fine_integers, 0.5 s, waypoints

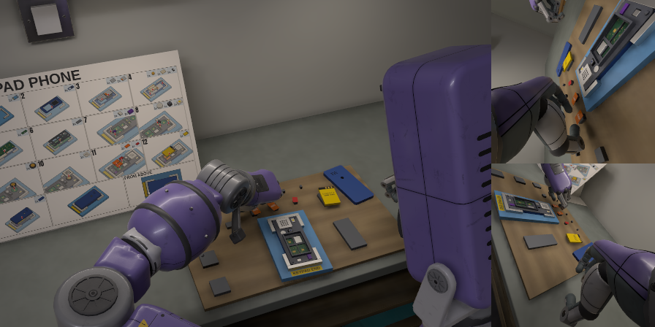R 442 -202 44, 0 0 -100, 86 52 0, 26, tips 16 18 106, 16 76 107, 6 43 74, -10 41 66. L 596 65 22, 54 2 -84, -6 100 -2, 13, tips 17 -27 107, 17 -67 108, 6 -43 74, -10 -40 66. Base. Camera -103 397 761, 71 -32 -63, -41 -91 0
44221,-20219,4436,-15446,-27355,36,2609,1621,1825,10640,1623,7556,10730,599,4314,7418,-979,4050,6613,59617,6474,2215,-893,25641,-34,1299,1745,-2719,10658,1720,-6698,10791,606,-4338,7435,-990,-4014,6576,0,0,0

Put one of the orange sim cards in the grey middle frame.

44230,-20192,4447,-15429,-27368,39,2591,1629,1869,10601,1628,7541,10726,597,4313,7408,-983,3985,6673,59644,6537,1419,-902,25645,-27,1263,1673,-2749,10660,1699,-6696,10782,575,-4345,7378,-988,-4014,6585,-12,-10,-1
